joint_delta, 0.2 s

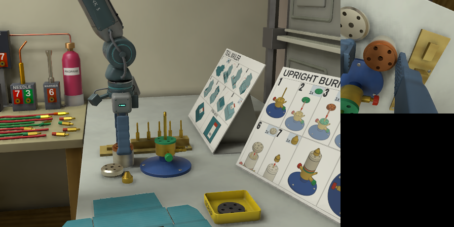R joints 5 47 107 11 25 8, 564 -29 53, 3 8 -100, 39 92 8, 69. Torso joints 229. Base. Camera 97 -1012 427, 52 82 -26, 84 -54 -1

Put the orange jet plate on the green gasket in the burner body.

R500503500501497499500 B500500500
